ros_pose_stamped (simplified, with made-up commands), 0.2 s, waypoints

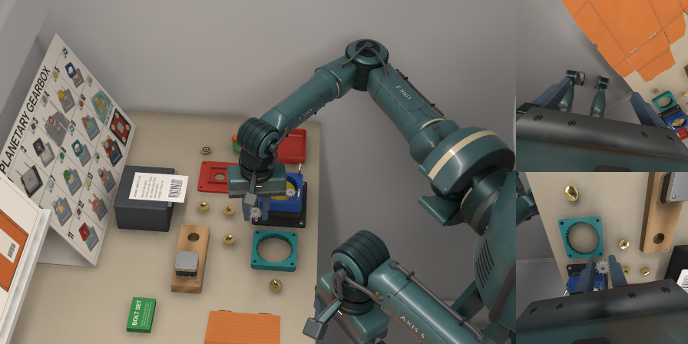R 310 -476 90, 0 0 -100, 89 -46 0, 25. L 410 -73 246, 0 0 -100, 0 -100 0, 110. Base. Camera 877 372 1268, -39 -58 -72, -84 54 2
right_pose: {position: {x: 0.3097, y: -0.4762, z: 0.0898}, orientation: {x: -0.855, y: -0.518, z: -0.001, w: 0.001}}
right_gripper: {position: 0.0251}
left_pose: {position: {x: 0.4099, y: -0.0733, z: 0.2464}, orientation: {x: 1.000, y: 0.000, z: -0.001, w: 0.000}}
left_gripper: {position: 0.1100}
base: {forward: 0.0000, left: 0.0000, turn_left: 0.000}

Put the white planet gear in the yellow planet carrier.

right_pose: {position: {x: 0.2681, y: -0.5033, z: 0.1066}, orientation: {x: -0.868, y: -0.496, z: 0.002, w: 0.000}}
right_gripper: {position: 0.0151}
left_pose: {position: {x: 0.4099, y: -0.0733, z: 0.2465}, orientation: {x: 1.000, y: 0.000, z: 0.000, w: 0.000}}
base: {forward: 0.0000, left: -0.0001, turn_left: 0.000}
